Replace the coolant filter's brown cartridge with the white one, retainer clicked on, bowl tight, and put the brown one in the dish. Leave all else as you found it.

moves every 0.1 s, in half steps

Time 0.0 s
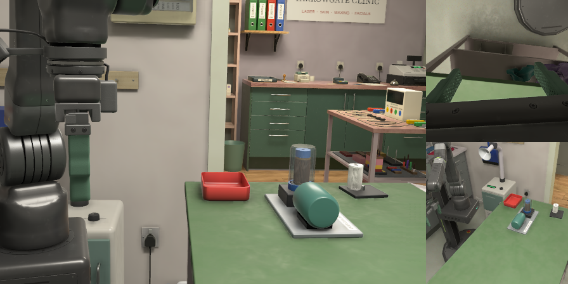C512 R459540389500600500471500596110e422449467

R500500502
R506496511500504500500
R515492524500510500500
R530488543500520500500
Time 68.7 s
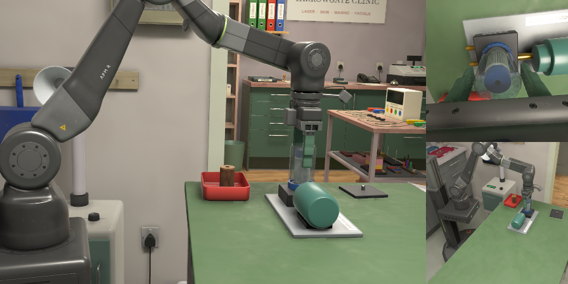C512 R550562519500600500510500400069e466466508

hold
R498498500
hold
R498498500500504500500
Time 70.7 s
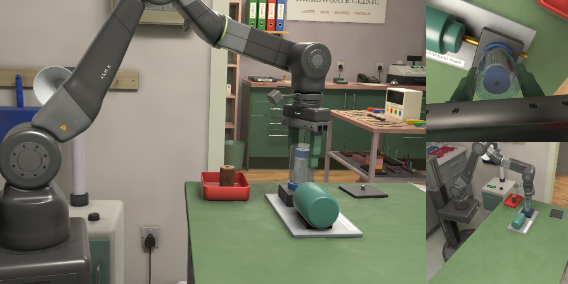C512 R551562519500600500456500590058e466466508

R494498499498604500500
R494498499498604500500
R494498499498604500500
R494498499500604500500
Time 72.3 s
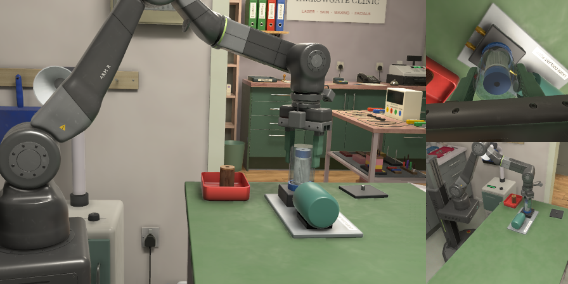C512 R550562518500600499573500432058e466466508

R498508502500526500500
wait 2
R498504502
R498500502500508500513
hold
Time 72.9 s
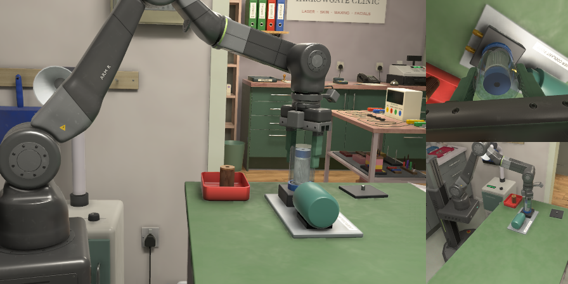C512 R550562518500600499566500425058e467466508

hold
hold
R496498499
hold
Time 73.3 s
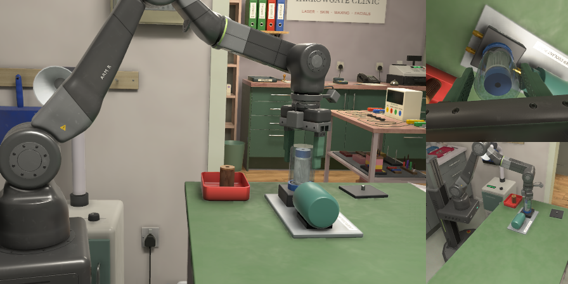C512 R550563519500600499564500423071e466466508

R498494500500500500540
R498482500
R498466500
R498440500
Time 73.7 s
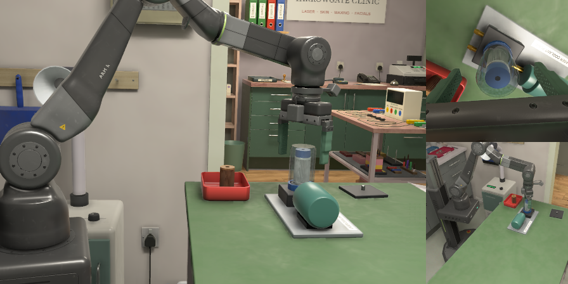C512 R550558519500600499564500424110e465465507

R498420500
R498412500
R498418500
R498436500
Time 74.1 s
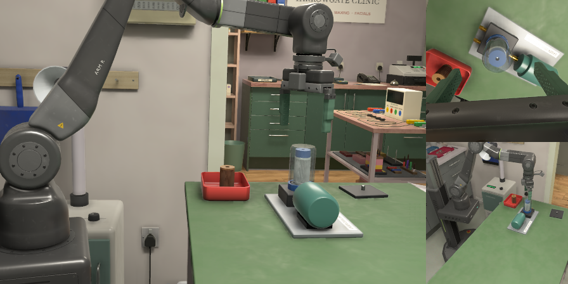C512 R550540519500600500564500424110e461462506

R498458500
R498478500
hold
hold
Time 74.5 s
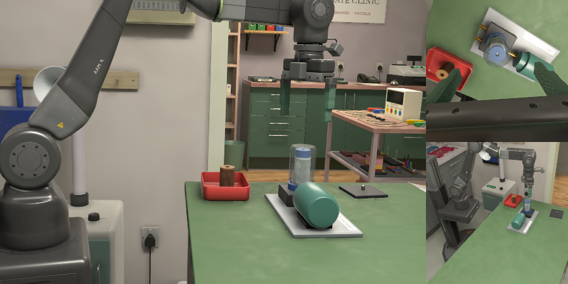C512 R550536519500600499564500424110e460461506

hold
hold
hold
hold
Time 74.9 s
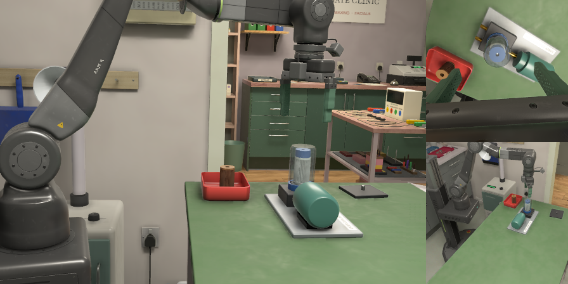C512 R550536519500600499564500424110e460461506

hold
hold
hold
hold
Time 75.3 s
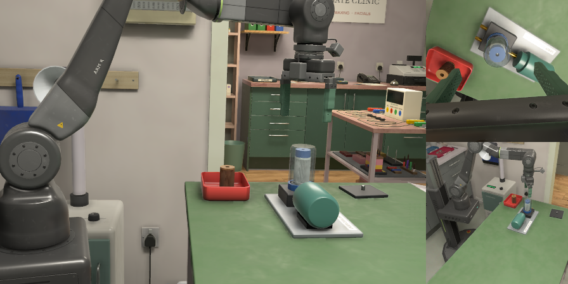C512 R550536519500600499564500424110e460461506

done
